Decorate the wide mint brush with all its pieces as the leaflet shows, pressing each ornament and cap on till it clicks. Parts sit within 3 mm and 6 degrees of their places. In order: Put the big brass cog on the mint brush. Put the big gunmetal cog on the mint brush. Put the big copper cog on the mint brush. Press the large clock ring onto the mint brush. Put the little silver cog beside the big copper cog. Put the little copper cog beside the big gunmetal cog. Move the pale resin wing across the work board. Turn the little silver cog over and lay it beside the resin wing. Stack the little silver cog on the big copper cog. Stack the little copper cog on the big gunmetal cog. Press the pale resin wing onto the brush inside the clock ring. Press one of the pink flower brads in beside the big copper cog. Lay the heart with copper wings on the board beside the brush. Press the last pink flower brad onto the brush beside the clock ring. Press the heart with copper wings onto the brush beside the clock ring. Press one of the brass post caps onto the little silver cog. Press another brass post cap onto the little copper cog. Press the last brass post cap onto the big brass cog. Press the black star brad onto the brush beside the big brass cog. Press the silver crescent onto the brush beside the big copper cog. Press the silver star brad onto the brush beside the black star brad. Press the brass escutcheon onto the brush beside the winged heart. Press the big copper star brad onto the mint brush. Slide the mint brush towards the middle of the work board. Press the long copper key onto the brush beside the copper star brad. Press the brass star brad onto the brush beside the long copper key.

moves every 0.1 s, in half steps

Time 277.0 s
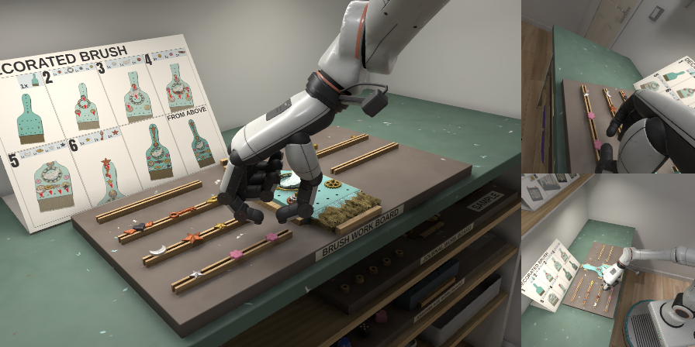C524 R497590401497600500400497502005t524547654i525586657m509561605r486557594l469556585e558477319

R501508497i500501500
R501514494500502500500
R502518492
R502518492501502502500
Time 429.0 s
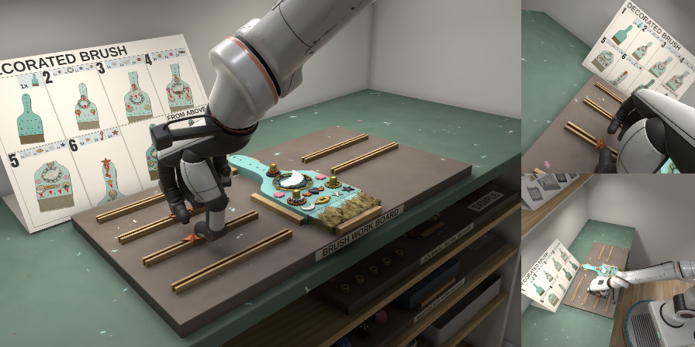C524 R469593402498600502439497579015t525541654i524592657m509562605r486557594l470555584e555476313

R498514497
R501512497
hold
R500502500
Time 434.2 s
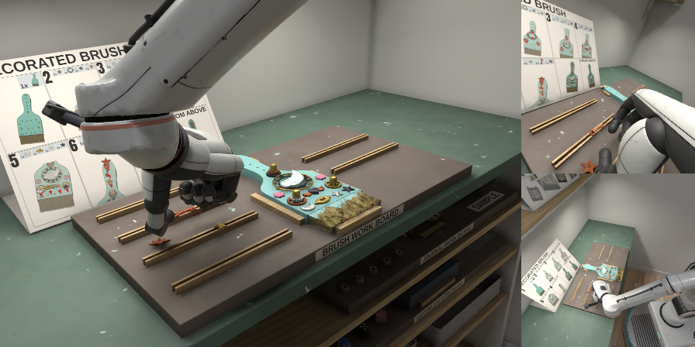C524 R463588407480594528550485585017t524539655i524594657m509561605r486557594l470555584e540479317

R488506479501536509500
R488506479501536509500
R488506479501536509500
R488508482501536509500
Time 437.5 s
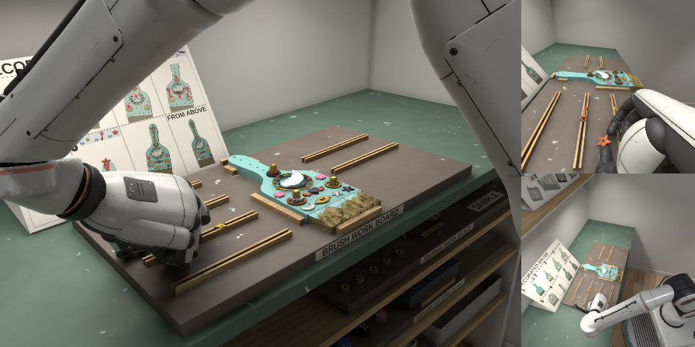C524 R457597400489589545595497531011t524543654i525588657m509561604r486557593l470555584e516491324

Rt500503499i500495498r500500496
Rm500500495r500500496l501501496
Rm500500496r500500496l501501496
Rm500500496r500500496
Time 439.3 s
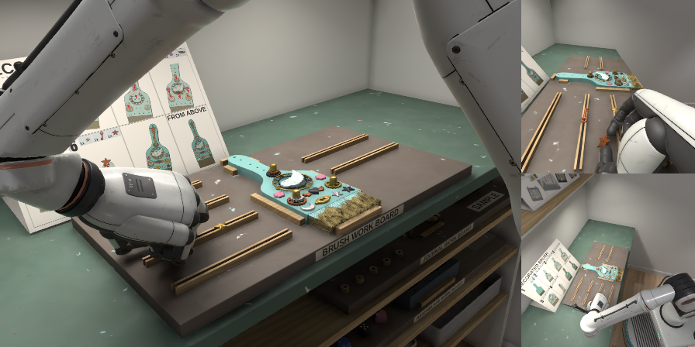C524 R457596400489589545595497531010t524544654i525587657m509562596r486559585l470557577e517490324

hold
hold
R501492504489494495500
R498488508477488491500
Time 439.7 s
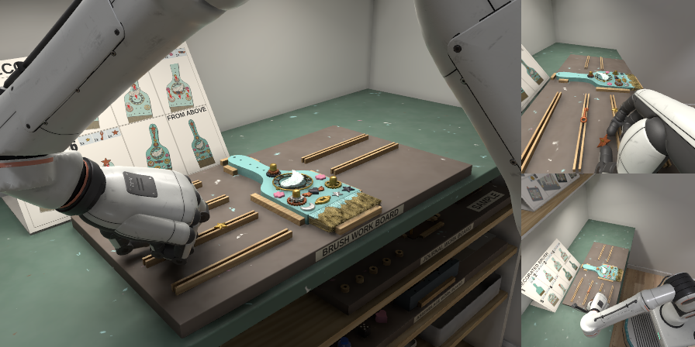C524 R457596400489590542595496532010t524544654i525587657m509562596r486559585l470557577e517490324

R498486511473488492500
R497488509473488492500
R496488512473488489500
R496490512475488488500
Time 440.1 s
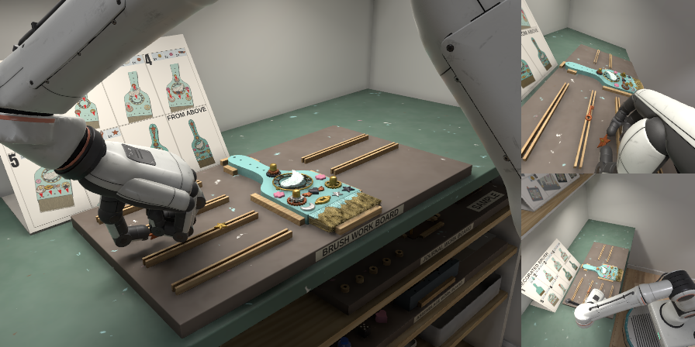C524 R456594401493597521591497542010t524544654i525587657m509562596r486559585l470557577e517491328

R496494512475488488500
R495498511475488488500
R495498513474488486500
R493498514471486486500
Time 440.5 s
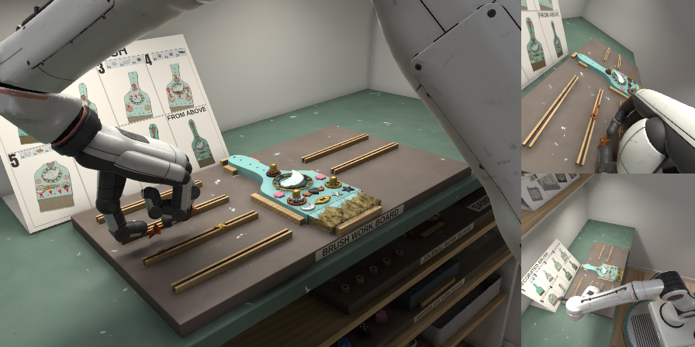C524 R455593403502600501586498550010t524544654i525587657m509562596r486559585l470557577e513496333

R493498514475488488500
R495500511480490489500
R499500506
hold
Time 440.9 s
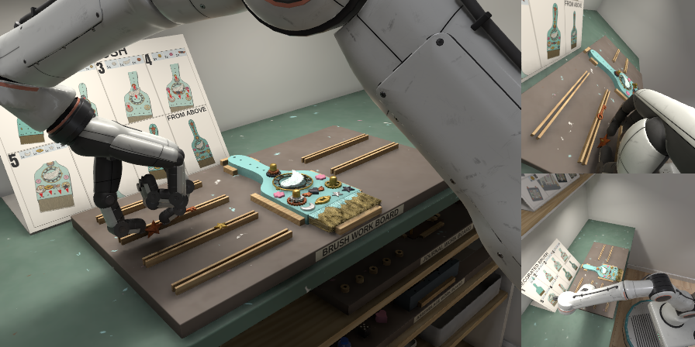C524 R454593404511599487583499556010t524544654i525587657m509562596r486559585l470557577e508501338

hold
R502498499500500500500
hold
hold
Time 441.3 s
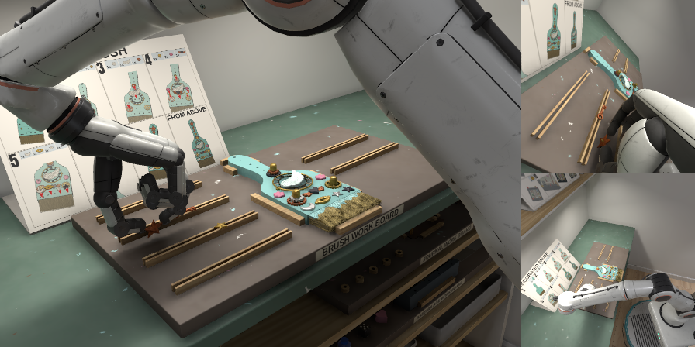C524 R454593404510599487583499556010t524544654i525587657m509562596r486559585l470557577e508501338

R496498505
R489498512
R488500515
R491500516
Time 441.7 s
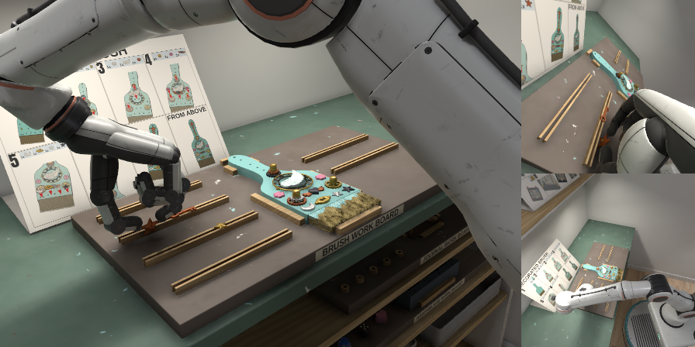C524 R452593406511599487583499556010t524544654i525587657m509562596r486559585l470557577e506504340

R492498513
R491498511
R489498512
R492500513
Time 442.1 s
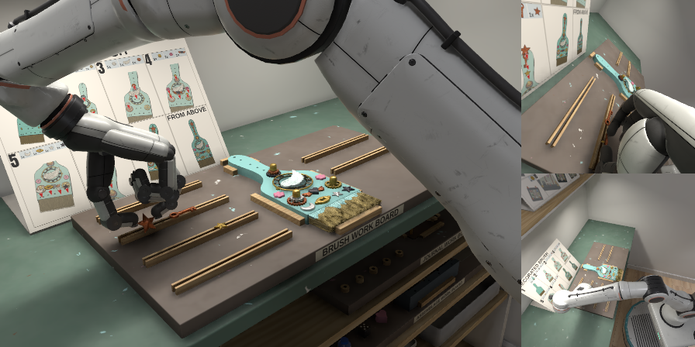C524 R450593409511599487583499556009t524544654i525587656m509562596r486559585l470557577e504507342

R492498513
R491498511i500498500
R492502510i500498500
R494502509t500501501i500499501m500500510r500498508l500498507
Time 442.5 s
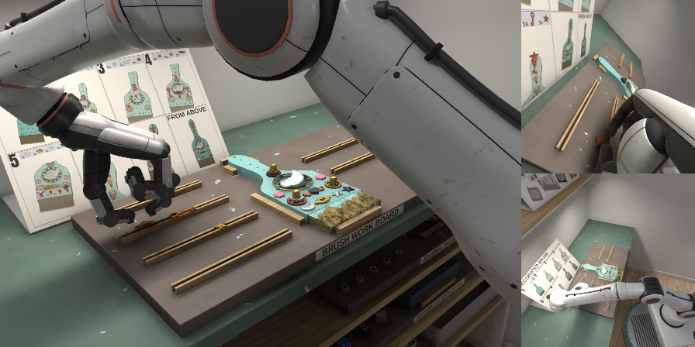C524 R447593412511599487583499556006t524546654i525585656m509562596r486559585l470557577e502510343

R497500507t500504501i500496501
R499500503t500505501
Rt500505500i501495500
Rt500504500i501494500
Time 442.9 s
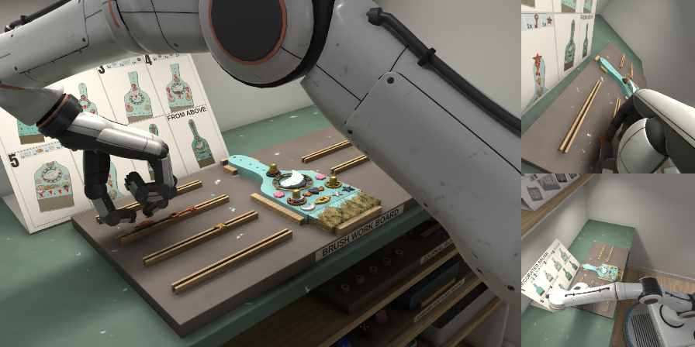C524 R447594413511599487583499556000t524551655i526581657m509562606r486557593l469555584e502511344

Rt500503500i501494500
Rt500503500i501494500
R502496499t500498500i499505499
R501492497504498502500t500492500i498512499
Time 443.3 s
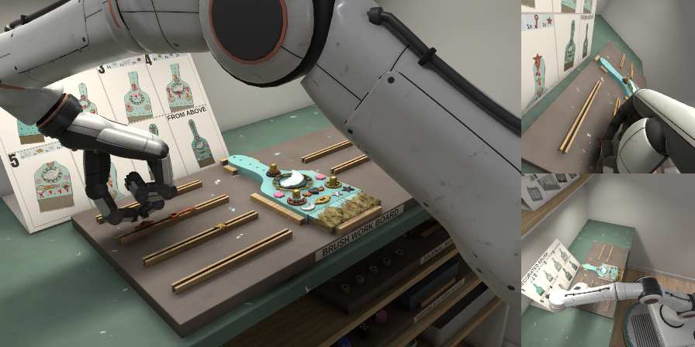C524 R447594413510599487583499556000t524553655i527576657m509562606r486557593l469555584e502511344

R501486494509494506500t500488500i498516499
R507482486515490512500
R515480480519488514500
R519484478520488515500
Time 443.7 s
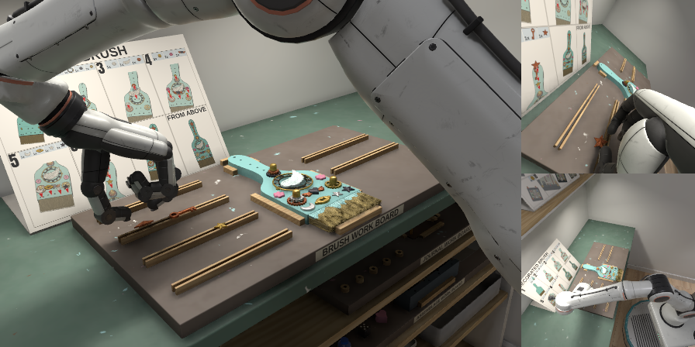C524 R448591411504600498579498562014t524542655i525591656m509562606r486557593l469555584e509501337

R517490479516490513500
R510494486510494508500
hold
hold
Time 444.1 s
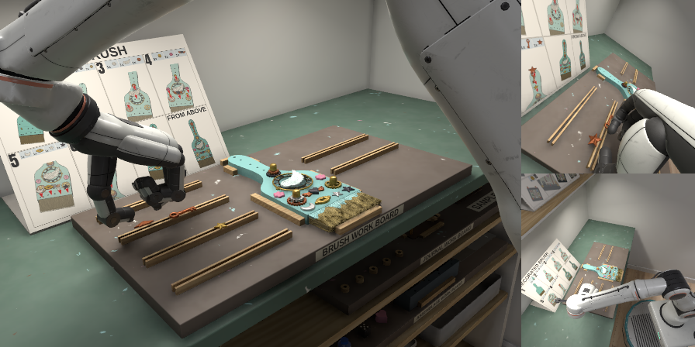C524 R449590408497600506575498566014t524541655i525592656m509562606r486557593l469555584e515493332

R503498501
R504498502498500497500
R500498507488500489500
R496498512478500481500
